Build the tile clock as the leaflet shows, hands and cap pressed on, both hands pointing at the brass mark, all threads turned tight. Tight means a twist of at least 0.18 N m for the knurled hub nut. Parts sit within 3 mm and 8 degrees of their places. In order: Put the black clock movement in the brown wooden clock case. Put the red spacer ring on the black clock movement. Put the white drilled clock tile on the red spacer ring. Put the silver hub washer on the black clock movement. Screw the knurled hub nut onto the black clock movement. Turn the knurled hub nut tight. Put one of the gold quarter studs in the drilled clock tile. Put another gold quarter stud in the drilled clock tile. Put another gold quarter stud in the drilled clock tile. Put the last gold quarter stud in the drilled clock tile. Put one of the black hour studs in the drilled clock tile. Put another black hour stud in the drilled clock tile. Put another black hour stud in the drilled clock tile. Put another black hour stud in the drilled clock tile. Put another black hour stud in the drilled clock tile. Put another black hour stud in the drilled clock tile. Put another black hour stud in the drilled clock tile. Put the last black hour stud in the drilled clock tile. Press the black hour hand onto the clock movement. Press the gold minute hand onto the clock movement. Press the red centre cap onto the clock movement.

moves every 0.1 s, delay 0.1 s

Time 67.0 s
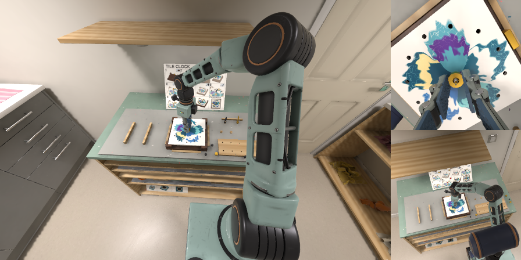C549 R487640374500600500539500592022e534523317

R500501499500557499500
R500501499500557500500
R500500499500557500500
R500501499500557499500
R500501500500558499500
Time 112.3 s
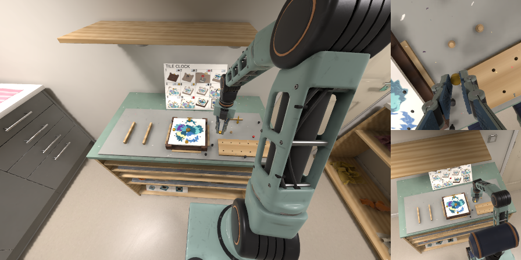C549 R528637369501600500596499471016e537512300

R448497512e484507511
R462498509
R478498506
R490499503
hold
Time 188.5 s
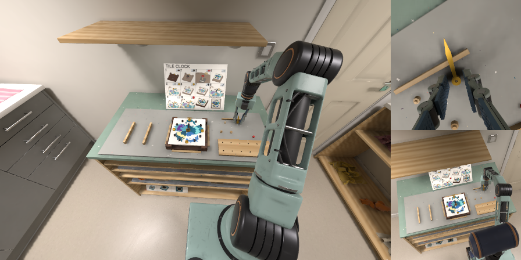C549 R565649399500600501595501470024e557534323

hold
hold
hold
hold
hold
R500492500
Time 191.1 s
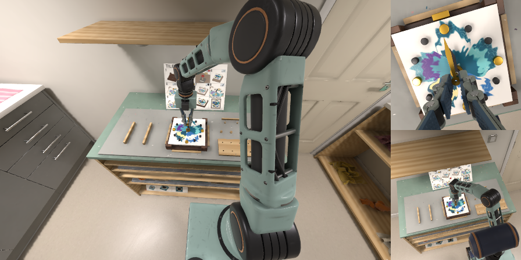C549 R486629375499600501600501495014e525517308

R501511500
R501511500500499500500
R500507500
R500505500
R500505500
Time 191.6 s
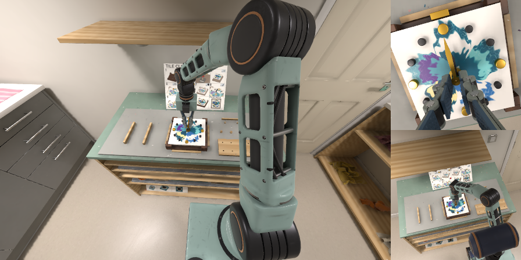C549 R487634375499600501600501496014e525518310

R500505500
R500505500
hold
hold
hold
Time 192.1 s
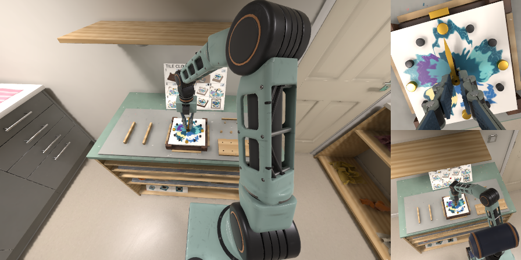C549 R487636375499600501600501496014e525519310

R500504500
R500508500
R500509500
R500510501
R500510501
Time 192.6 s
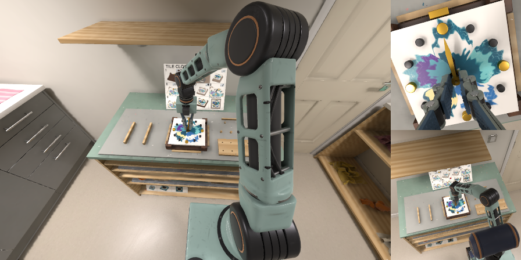C549 R486637375499600501600501496014e524519312

R500510501
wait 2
R500506501
R500502501
R500500501
R500498501
hold
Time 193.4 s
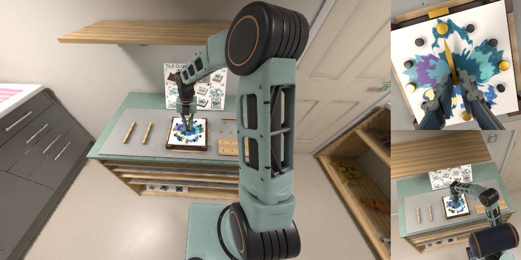C549 R487637375499600501600501496014e525519311

hold
hold
R500499500500500500513
hold
hold
hold
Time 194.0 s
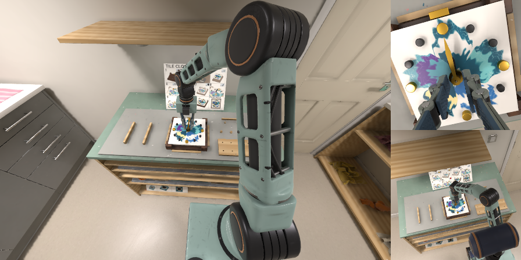C549 R487637375499600501600501496027e525519311

hold
hold
R500501500
R500501499
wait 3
R502492500
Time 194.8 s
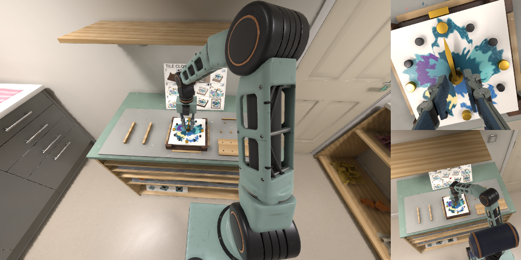C549 R487637375499600501600501496027e525519311

R508484500
R527482499
R547485497
R561491497
R567497496
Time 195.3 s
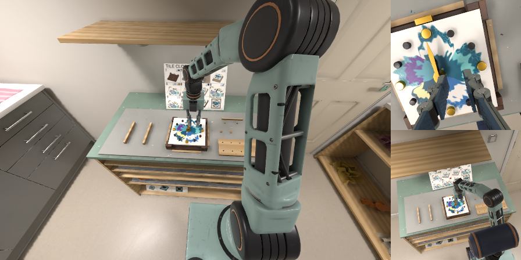C549 R498630374499600501600501496027e530515305

R569501496499500499500
R571500496
R570500496
R569500496
R569500497
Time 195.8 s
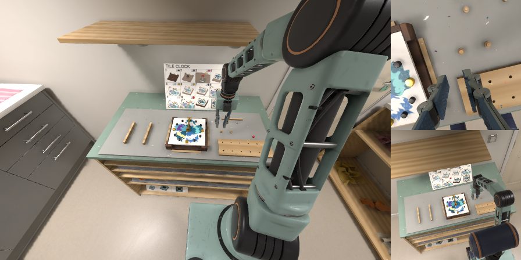C549 R536629372499600501600501496027e542511299

R569500497
R569501496
R566504496499500499500e527508503
R555519497
R538532499
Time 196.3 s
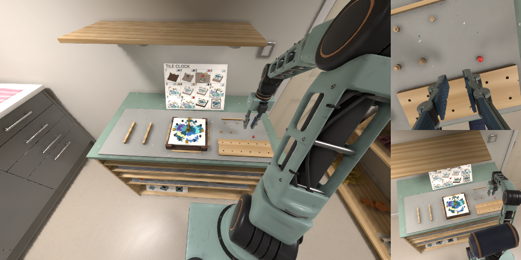C549 R573630371500600500600500496027e556514299

R519532499
R506524499
R499513500
hold
hold
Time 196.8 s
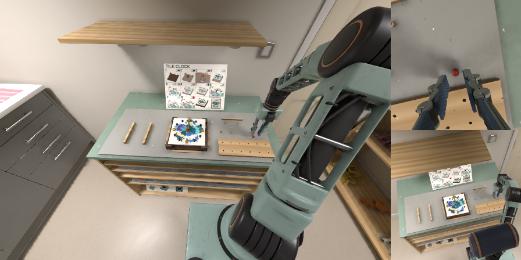C549 R584643370500600500600500496027e563520304

hold
hold
R500507501
R500513501
R500516501
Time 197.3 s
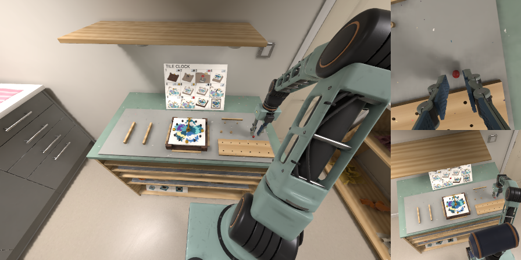C549 R584645371500600500600500496027e563520305

R501515500
R500510500
hold
hold
R500499500500500500479
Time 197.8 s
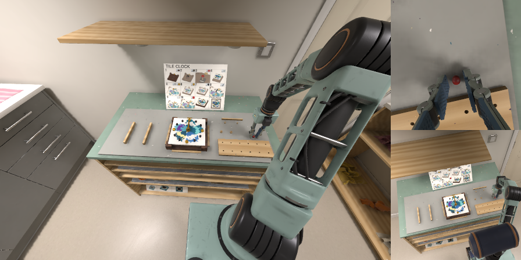C549 R584651371500600500600500496027e564523308

hold
hold
hold
hold
hold
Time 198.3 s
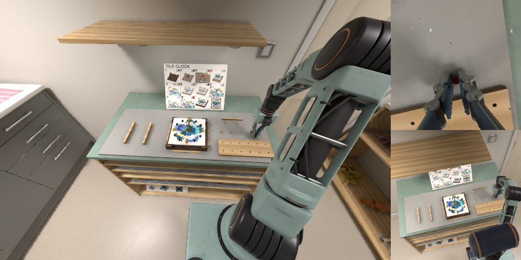C549 R584650371500600500600500496012e564523308

hold
hold
R497494500
R491487500
R474484501
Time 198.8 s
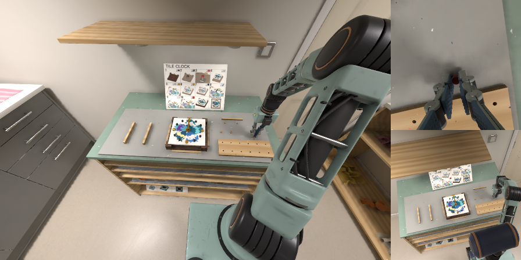C549 R583649371500600500600500496011e564522307

R457485502
R444487503500500500500
R439488503
R438489503
R437489503
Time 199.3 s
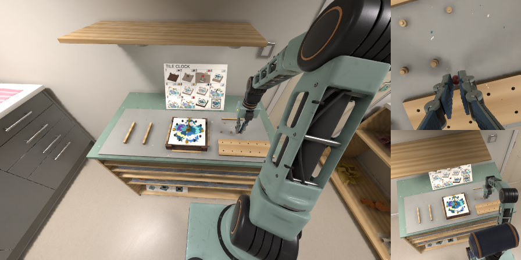C549 R556641372501600500600499496011e552516304

R437490503
R437490504
R437489504
R437489503
R437489503
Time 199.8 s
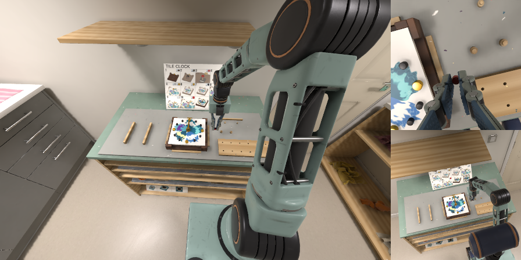C549 R525636373500600500600500496011e538514304

R437490503
R441491503e482506507
R448491503e484506507
R463493503e488505505
R477496502
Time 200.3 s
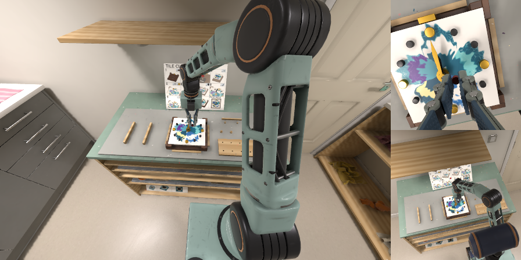C549 R491630374500600500600500496011e527516307

R490499501
hold
hold
hold
R500505499
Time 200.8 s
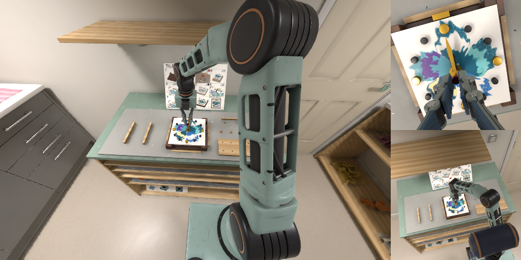C549 R487629375500600500600500496011e524517308

R500510499
R500510500
R500507501
R500504500
R500503500
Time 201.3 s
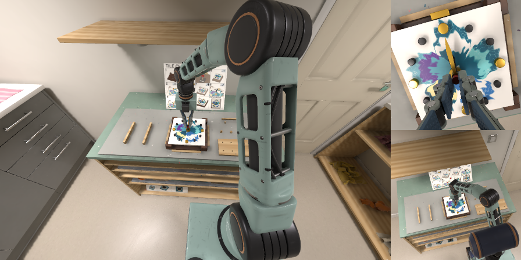C549 R487633375500600500600500496011e524518309

R500502500
R500503500
hold
hold
hold
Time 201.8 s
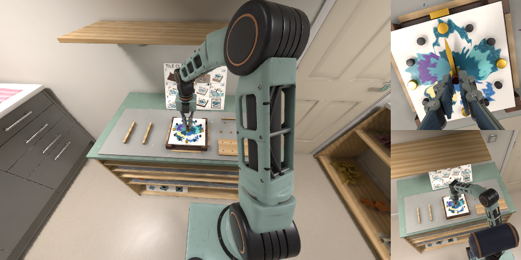C549 R487634375500600500600500496011e524518310

R500503500
R500506500
R501508500
R500510500
R500510500
hold
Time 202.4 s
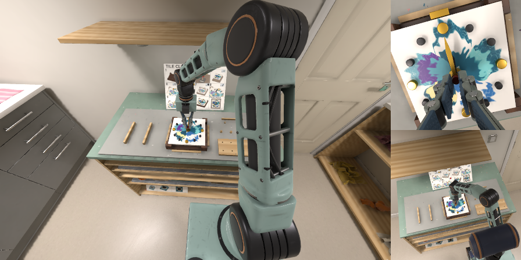C549 R486635375500600500600500496011e523519311

hold
R500506500
R500502500
R500500500
R500498500
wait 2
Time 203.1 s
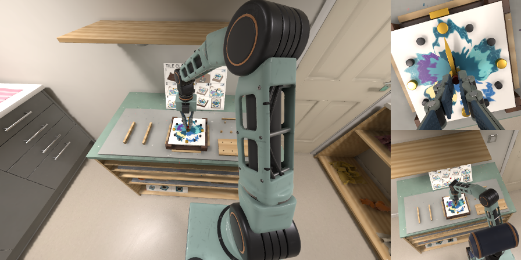C549 R487634375500600500600500496011e524518310

R500498500500500500513
R500499500
hold
hold
hold
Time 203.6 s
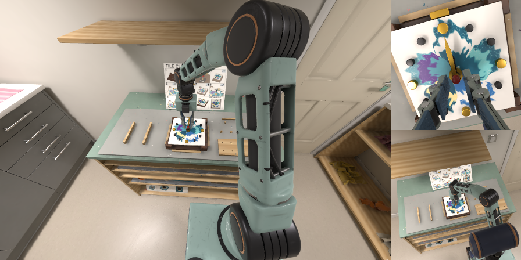C549 R487634375500600500600500496025e524518310

hold
R500493500
R501483500500500500540
R502468499500500500540
R503456498500500500540
R503450498500500500540
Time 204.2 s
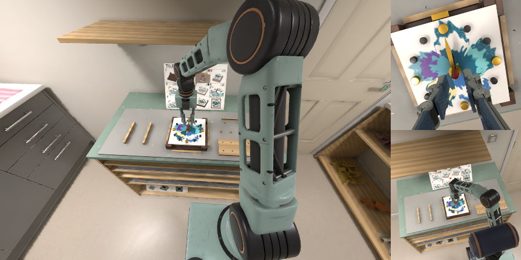C549 R487629375500600500600500496026e525516306

R504451498500500500538
R504463499
R503477499
R501491500
hold
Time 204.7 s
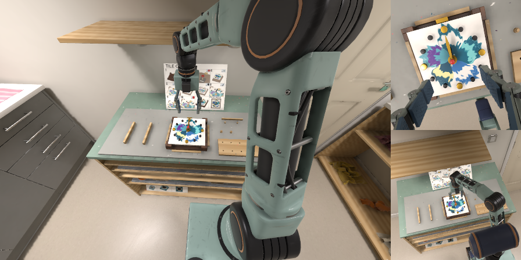C549 R489605374499600501600501496080e527511298

hold
hold
hold
hold
hold
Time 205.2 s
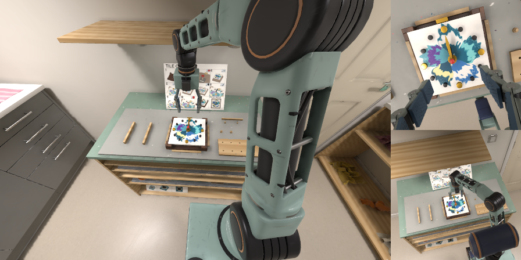C549 R489604374500600500600500496080e527511298

hold
hold
hold
hold
hold
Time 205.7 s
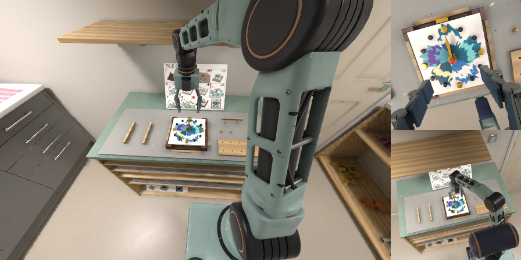C549 R489604374500600500600500496080e527511298

done
